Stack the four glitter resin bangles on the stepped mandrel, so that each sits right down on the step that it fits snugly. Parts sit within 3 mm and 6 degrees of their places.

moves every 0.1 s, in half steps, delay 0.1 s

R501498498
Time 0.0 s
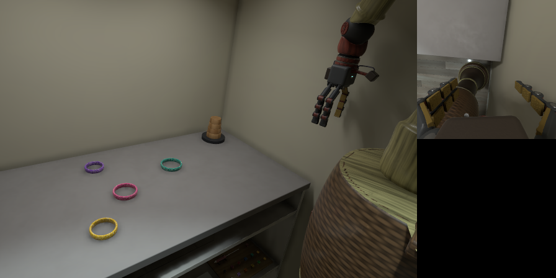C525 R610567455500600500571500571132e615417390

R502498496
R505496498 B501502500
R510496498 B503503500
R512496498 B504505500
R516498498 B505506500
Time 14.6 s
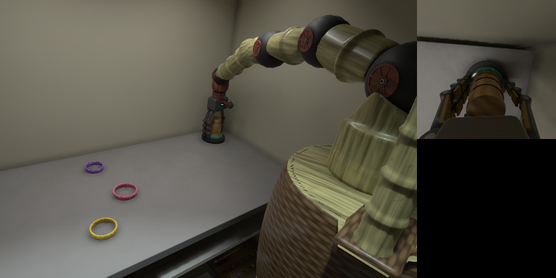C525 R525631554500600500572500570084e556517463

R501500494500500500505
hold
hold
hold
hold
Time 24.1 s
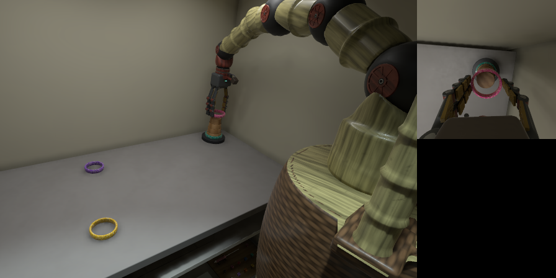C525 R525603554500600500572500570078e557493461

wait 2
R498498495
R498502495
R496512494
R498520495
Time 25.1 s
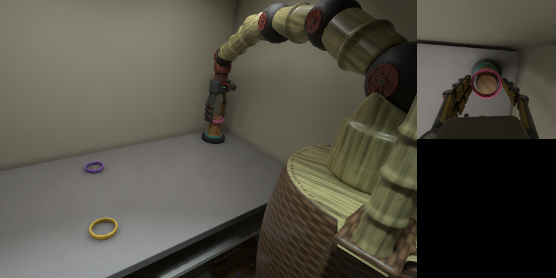C525 R524612554500600500572500570078e556499462

R500546496
R500542496
R500532496
R501526494
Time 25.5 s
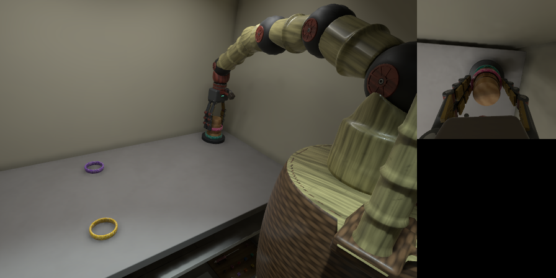C525 R524622554500600500572500570078e556507463

R500514496
R500508496
hold
hold
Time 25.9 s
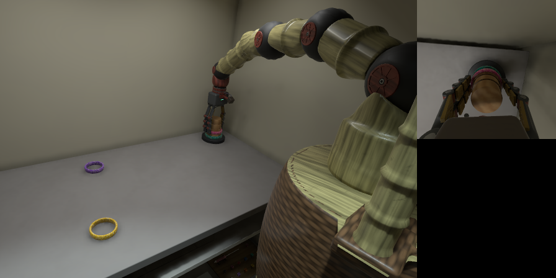C525 R524625554500600500572500570078e556511463

R501500494500500500510
R501500494500500500505
hold
hold
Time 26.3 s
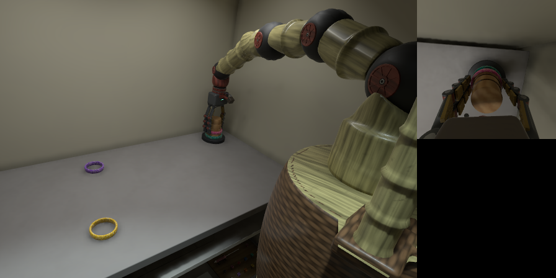C525 R524625554500600500572500570081e555511463

R502492496502500501510
R502476494
R502456494
R501426494
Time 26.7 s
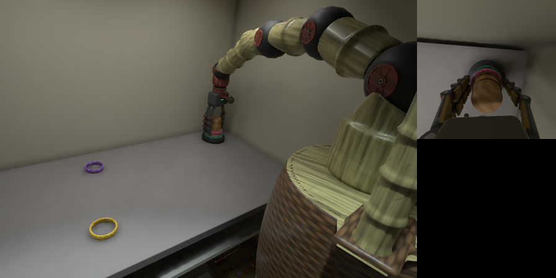C525 R524624554500600501572500570083e556510463

R498406488
R489400469
R478410445
R465438420
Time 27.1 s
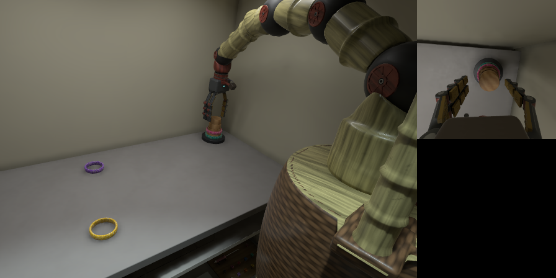C525 R523606551500600501572500570093e556494460

R456464403
R454488394
R452498393
R452502393
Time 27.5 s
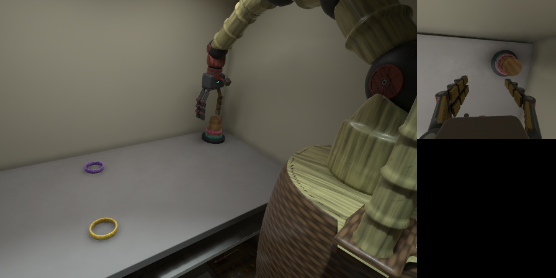C525 R515600532500600502572499570093e551475451

R452504393
R452504393
R453508391
R453508391497498501500
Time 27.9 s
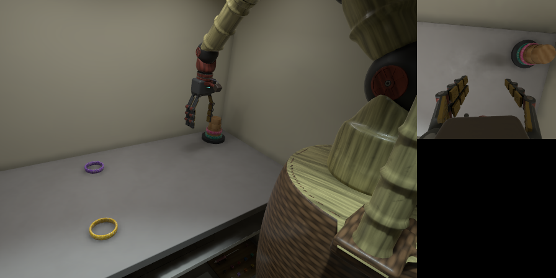C525 R505602510500600501572499570093e546465441

R454510394
R453510395
R453512395
R454514394
